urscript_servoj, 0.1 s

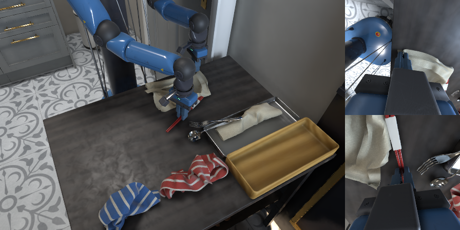R joints -31 28 65 0 -93 -83, 531 49 18, 0 0 -100, 92 40 0, 11. L joints 5 -19 121 0 -102 83, 318 235 19, 0 0 -100, 100 -4 0, 3. Torso joints 650. Base. Camera 1106 -290 790, -58 30 -76, 46 89 -1
servoj([-0.5325, 0.4906, 1.1333, -0.0047, -1.6246, -1.4494]) # right
rq_move(226) # right
servoj([0.0823, -0.3244, 2.1176, 0.0004, -1.7886, 1.4483]) # left
rq_move(248) # left
set_torso([0.650])
set_base([0.000, 0.000, 0.0000])

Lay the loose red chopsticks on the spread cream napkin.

servoj([-0.5220, 0.4882, 1.1396, -0.0046, -1.6285, -1.4774]) # right
rq_move(236) # right
servoj([0.0816, -0.3234, 2.1141, -0.0006, -1.7875, 1.4487]) # left
rq_move(242) # left
set_base([0.000, 0.000, -0.0004])
